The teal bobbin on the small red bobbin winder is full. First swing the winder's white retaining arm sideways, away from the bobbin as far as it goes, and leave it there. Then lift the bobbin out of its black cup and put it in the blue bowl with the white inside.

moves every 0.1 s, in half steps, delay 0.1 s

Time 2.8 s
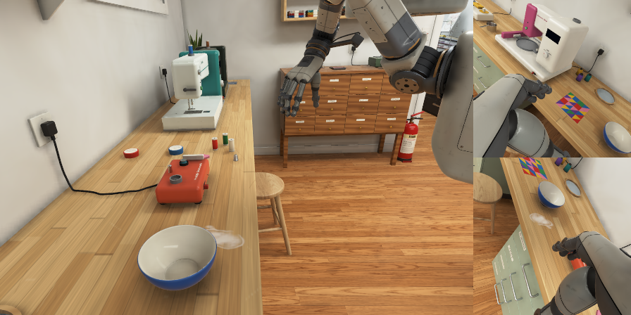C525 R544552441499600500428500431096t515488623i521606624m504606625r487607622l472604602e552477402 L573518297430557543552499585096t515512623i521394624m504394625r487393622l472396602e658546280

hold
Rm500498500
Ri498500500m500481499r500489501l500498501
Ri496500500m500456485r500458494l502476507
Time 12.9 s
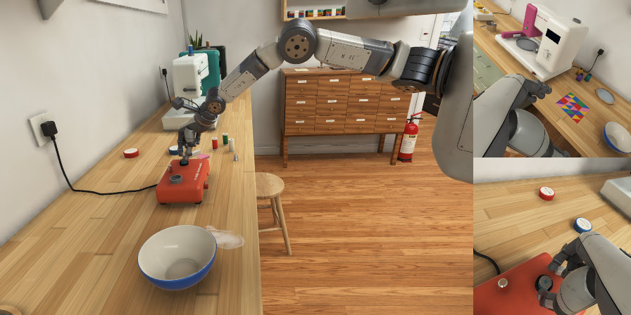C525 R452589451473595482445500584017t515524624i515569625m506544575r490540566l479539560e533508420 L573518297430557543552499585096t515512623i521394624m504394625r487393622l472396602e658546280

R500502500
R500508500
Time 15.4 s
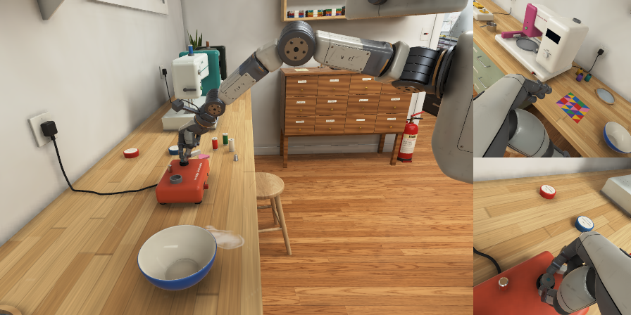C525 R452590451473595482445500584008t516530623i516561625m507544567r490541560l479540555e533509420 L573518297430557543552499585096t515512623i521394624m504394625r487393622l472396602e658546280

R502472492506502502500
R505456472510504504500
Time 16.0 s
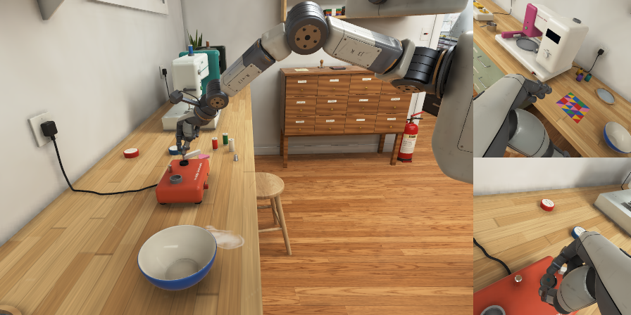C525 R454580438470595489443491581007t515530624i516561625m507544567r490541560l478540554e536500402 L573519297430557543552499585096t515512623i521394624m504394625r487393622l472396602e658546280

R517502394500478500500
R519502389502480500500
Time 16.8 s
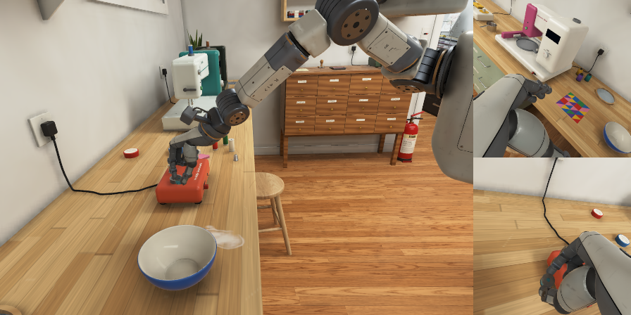C525 R461580391475595482420491560007t515530624i516561625m507544567r490541560l479540555e547497377 L573518297430557543552499585096t515512623i521394624m504394625r487393622l472396602e658546280

R517500396500478500500t501503499
R515504404500478500500
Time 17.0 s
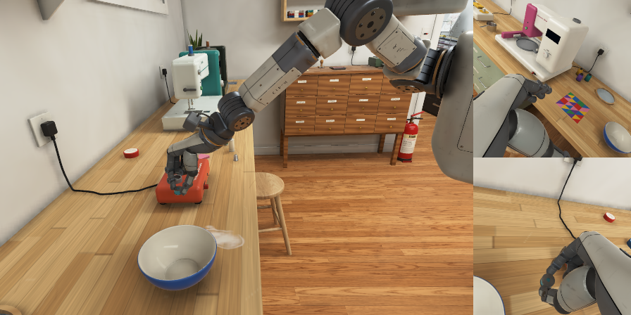C525 R463580379476595480416490553007t515530624i516561625m507544567r490541560l479540555e550497373 L573518297430557543552499585096t515512623i521394624m504394625r487393622l472396602e658546280

R514508416500478498500e515512474
R510516438496484496500e507518480
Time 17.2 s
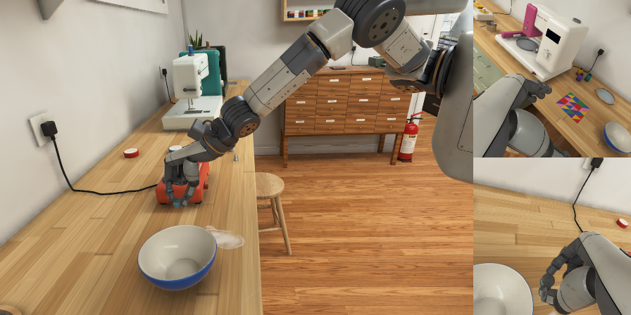C525 R465580368478595479412490546007t515530624i516561625m507544567r490541560l479540555e552499370 L573518297430557543552499585096t515512623i521394624m504394625r487393622l472396602e658546280

R507526454494488494500t500504500e498522488
R503530464494492492500e492526494
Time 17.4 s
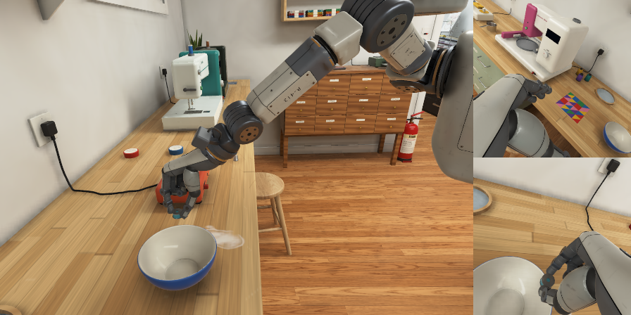C525 R466582362481595476409492542007t515530624i516561625m507544567r490541560l479540555e552501368 L573519297430557543552499585096t515512623i521394624m504394625r487393622l472396602e658546280

R503532472494494490500l500500499e490524498
R502528482496494492500i501495499e488520502
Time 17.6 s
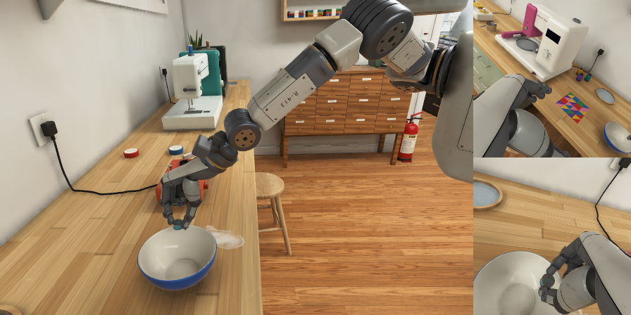C525 R467586358485595473408496539007t515530624i516561625m507544567r490541560l479540555e551504368 L573519297430557543552499585096t515512623i521394624m504394625r487393622l472396602e658546280

R500518492496496496500i501496499e490514502
R500510498498498498500l500500501e496506502
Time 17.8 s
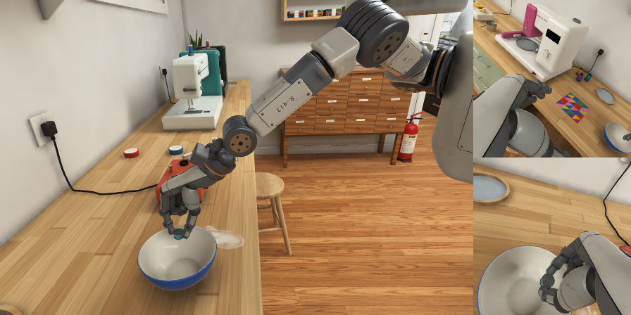C525 R467589356488595472407499537007t515530624i516561625m507544567r490541560l478540554e550506368 L573518297430557543552499585096t515512623i521394624m504394625r487393622l472396602e658546280

Ri500496499e498500502
Rt501503499i500497499m500500501
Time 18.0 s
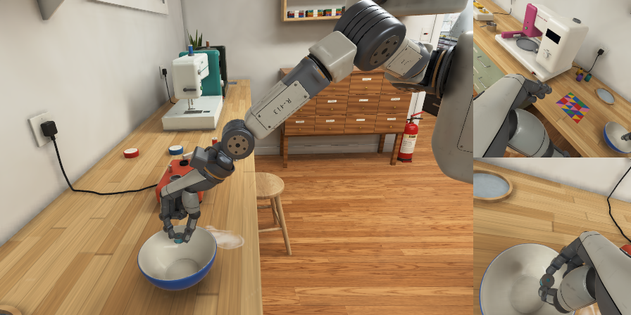C525 R467589356489595471407500537007t515530624i516561625m507544567r490541560l478540554e550506368 L573518297430557543552499585096t515512623i521394624m504394625r487393622l472396602e658546280

Rt501502500i500498500m500500502r500500501
R498502496t501501500r500500502l501500501
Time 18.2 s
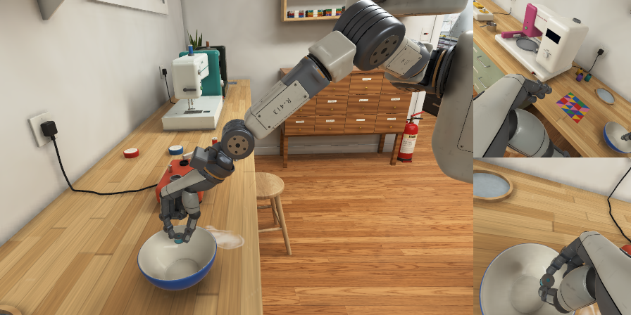C525 R467589356488595471407500537008t515530624i516561625m507544568r490541560l478540555e550506368 L573518297430557543552499585096t515512623i521394624m504394625r487393622l472396602e658546280

R496508486500502500500i500498500m500500502l501499502
R496526482m500500502r500500502
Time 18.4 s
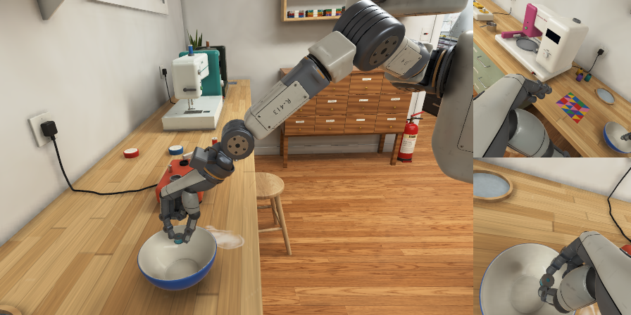C525 R467590355488595471407500537008t515529625i516561626m507544569r490541562l479540556e550508367 L573518297430557543552499585096t515512623i521394624m504394625r487393622l472396602e658546280

R498550482t500501499i500499499m500500502e492544494
R498560490m500500502r500499502l500500501
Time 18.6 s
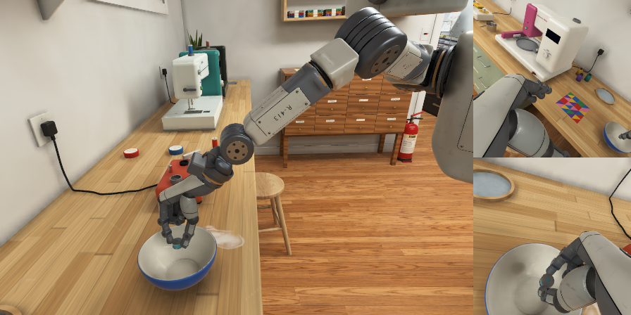C525 R466593353488595471407500537008t516529625i516561626m507543570r490541563l479539557e550512366 L573518297430557543552499585096t515512623i521394624m504394625r487393622l472396602e658546280

R500558496l500500501
R500542500t500503500i500498500
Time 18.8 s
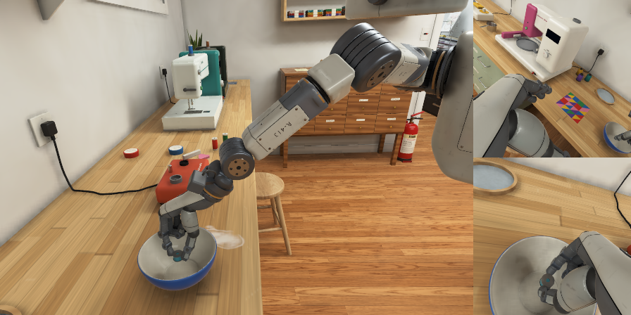C525 R466600352489595471407500537008t515529624i516561625m507543572r490540564l479539557e549517366 L573518297430557543552499585096t515512623i521394624m504394625r487393622l472396602e658546280

R500526500t500505499i501496499m500500499r500501499l500500499
R500514502t500506499i501494499m500500497r500501498l500501498
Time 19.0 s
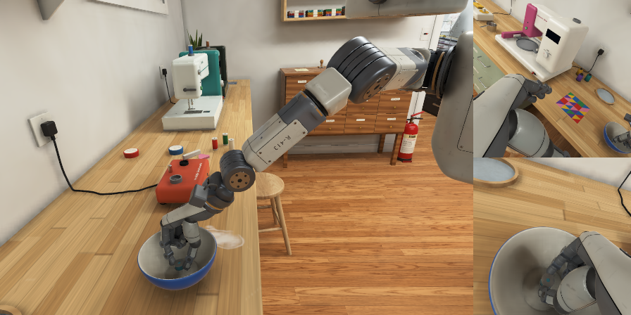C525 R466604352488595471407500537008t515529624i516561625m507543572r490540564l479539558e548520366 L573518297430557543552499585096t515512623i521394624m504394625r487393622l472396602e658546280

R500512502t500505499r500500497
Rt500504499i500495499m500500497r500500497l500501498
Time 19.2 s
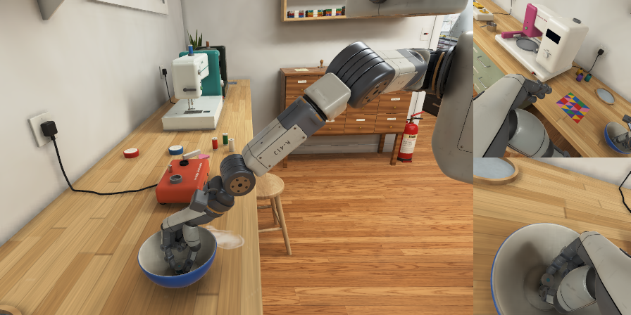C525 R466605352488595471407500537007t515530624i516561625m507544570r490541563l478540556e548521366 L573518297430557543552499585096t515512623i521394624m504394625r487393622l472396602e658546280

Ri500496499
Rt501503499i500497499
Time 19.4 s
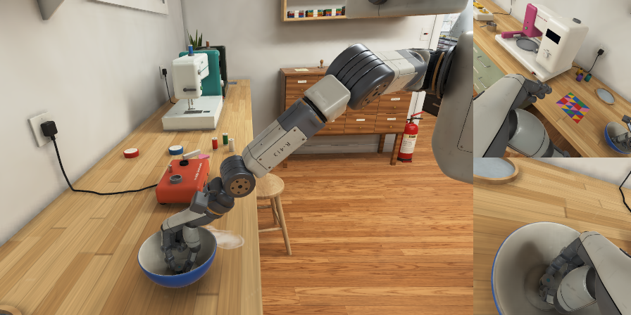C525 R466606352488595471407500537007t515530624i516560625m507544568r490541561l478540555e548521366 L573518297430557543552499585096t515512623i521394624m504394625r487393622l472396602e658546280

Ri500498499m500500501r500500501l501500501
Rt500502500
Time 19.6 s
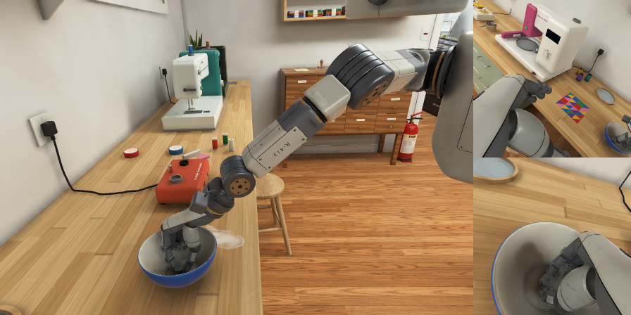C525 R466606352488595471407500537007t515530624i516560625m507544568r490541560l478540555e548521366 L573518297430557543552499585096t515512623i521394624m504394625r487393622l472396602e658546280

Rt500501500i500499500
Rt499500500i500500501m500500499r500500499l499500499
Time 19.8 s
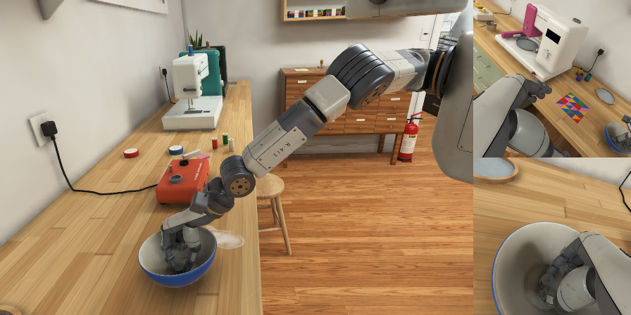C525 R466606352488595472407500537008t515529624i515561625m507544569r490541561l479540555e548521366 L573518297430557543552499585096t515512623i521394624m504394625r487393622l472396602e658546280

R500500500t500498500i500502500
R500498500t500495500i500504500
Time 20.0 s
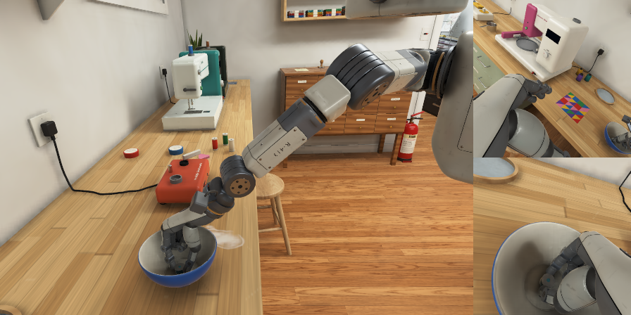C525 R466606352488595472407500537009t515529624i515562626m507544568r490541561l478540555e548521366 L573518297430557543552499585096t515512623i521394624m504394625r487393622l472396602e658546280

R500490500t500493500i499508499m500500502r500500501l500500501
R500480500t500497500r500500502l501500502
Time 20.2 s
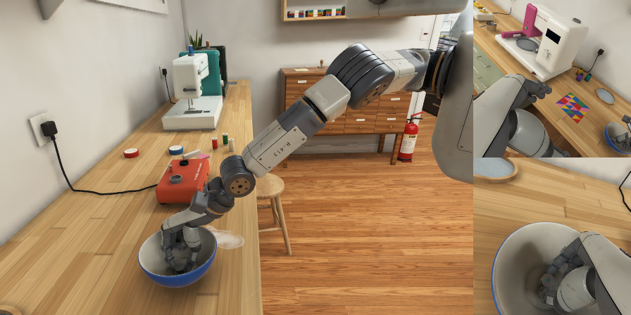C525 R466605352489595472407500537013t515526624i515564626m507544568r490541560l478540554e548520366 L573519297430557543552499585096t515512623i521394624m504394625r487393622l472396602e658546280

R500458500m499501503r500501503l500500504
R500434498i500501500m499500502r500500503l500500502
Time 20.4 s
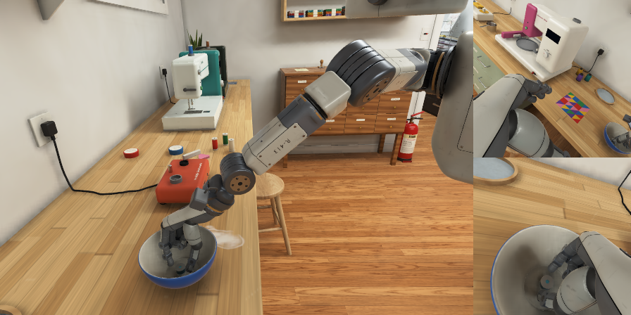C525 R466603353488595471407500537018t515524624i515569625m507544570r490541562l478540556e549517366 L573518297430557543552499585096t515512623i521394624m504394625r487393622l472396602e658546280

R506414500m500500502l500500502
R516406506502500502500m500500502r500500502
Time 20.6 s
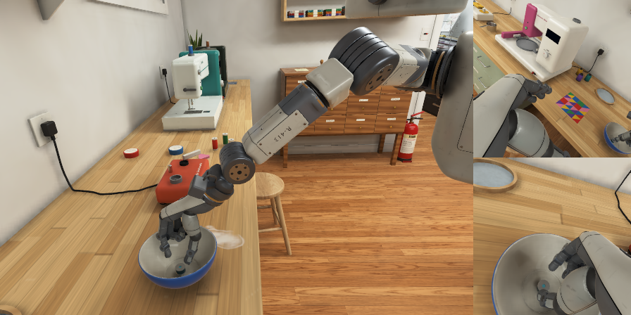C525 R466594352488595471407500537018t515524624i515570625m506544571r490541564l478540558e551509367 L573518297430557543552499585096t515512623i521394624m504394625r487393622l472396602e658546280

R530412513504502504500m500500502r500500502
R538424517506504506500m500500502l500499501e548428497
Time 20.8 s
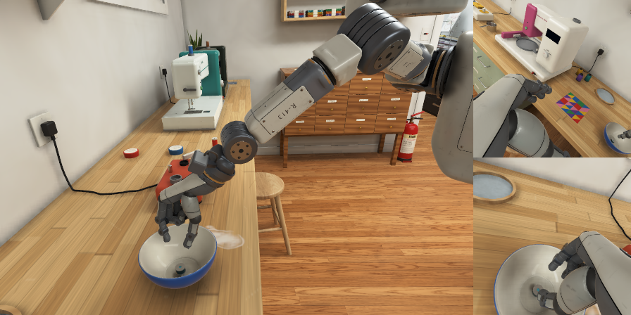C525 R469584353487595472407498538018t515524624i515570625m506544572r490541565l478540558e555501366 L573518297430557543552499585096t515512623i521394624m504394625r487393622l472396602e658546280

R534444515504502506500r500499501e542444499
R524464509502500504500e530466497
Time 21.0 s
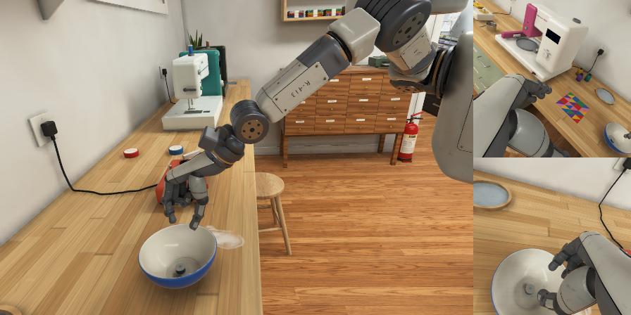C525 R473576355484595474408495539017t515524624i515570625m506543573r490541566l478540559e560494366 L573519297430557543552499585096t515512623i521394624m504394625r487393622l472396602e658546280

R512482506502500502500l501500500e516484498
Re506494500
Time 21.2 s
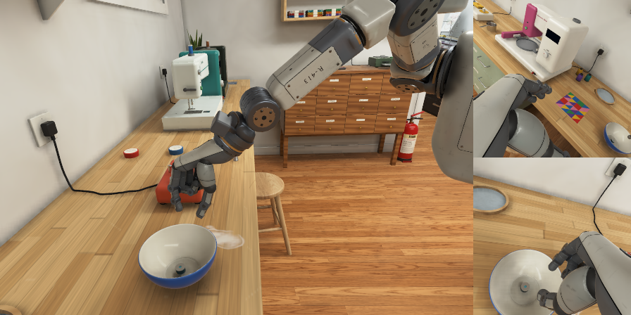C525 R475573356483595475408494539017t515524624i515570625m507544574r490540566l478539559e562492365 L573518297430557543552499585096t515512623i521394624m504394625r487393622l472396602e658546280

hold
hold
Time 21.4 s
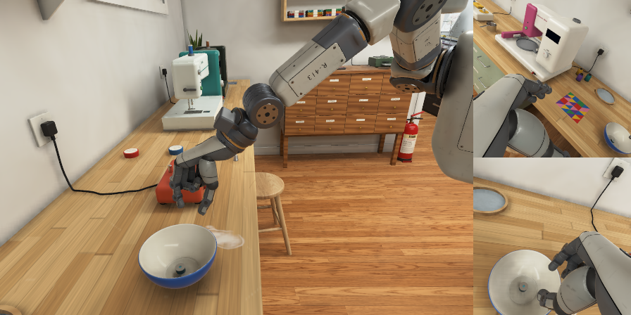C525 R475573356483595475408493539017t515524624i515570625m507544574r490540566l479539559e562492365 L573519297430557543552499585096t515512623i521394624m504394625r487393622l472396602e658546280

hold
hold
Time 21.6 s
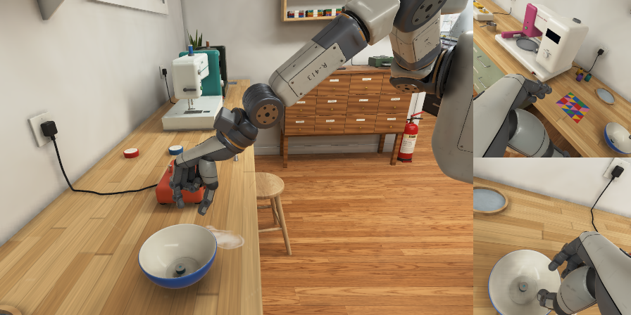C525 R475573356483595475408493539017t515524624i515570625m507544574r490540566l479539559e562492366 L573518297430557543552499585096t515512623i521394624m504394625r487393622l472396602e658546280

hold
hold
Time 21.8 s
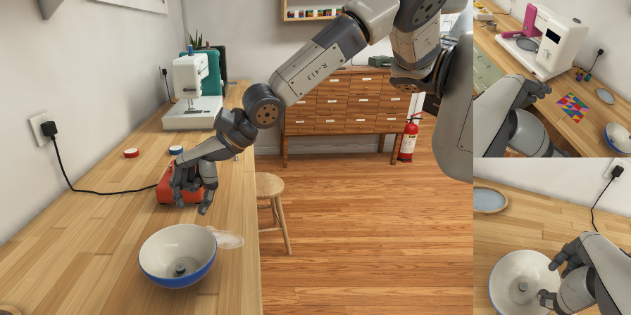C525 R475573356483595475408494539017t515524624i515570625m507544574r490540566l479539559e562492366 L573518297430557543552499585096t515512623i521394624m504394625r487393622l472396602e658546280

hold
hold
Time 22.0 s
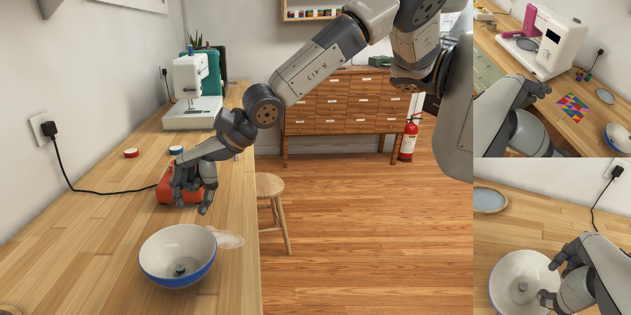C525 R475573356483595475408494539017t515524624i515570625m507544574r490540566l479539559e562492366 L573518297430557543552499585096t515512623i521394624m504394625r487393622l472396602e658546280

hold
hold
